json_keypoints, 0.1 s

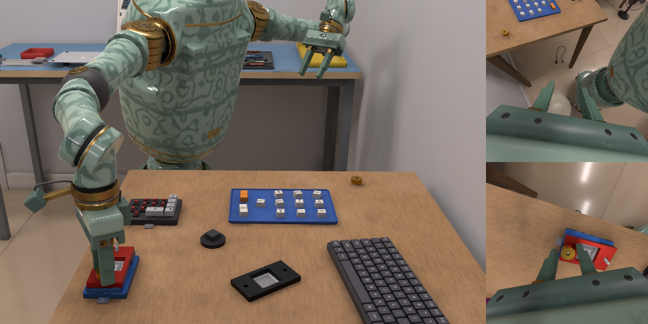R 478 -713 48, -2 -2 -100, -89 47 1, 35. L 399 147 177, -7 -65 -76, -99 10 0, 47. Base. Camera 1041 -1162 531, -51 76 -40, 83 55 0
{"right": {"points": [480.1, -711.4, 167.8, 502.8, -726.3, 47.6, 453.8, -700.5, 48.0]}, "left": {"points": [407.2, 224.6, 268.3, 365.5, 150.6, 177.1, 432.1, 143.7, 176.9]}, "base": [0.0, 0.0, 0.000]}

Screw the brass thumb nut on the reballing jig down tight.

{"right": {"points": [479.6, -712.2, 168.2, 505.8, -714.2, 47.9, 450.4, -713.9, 48.6]}, "left": {"points": [407.1, 224.7, 268.4, 365.4, 150.8, 177.2, 432.0, 143.8, 177.0]}, "base": [0.0, 0.1, 0.000]}
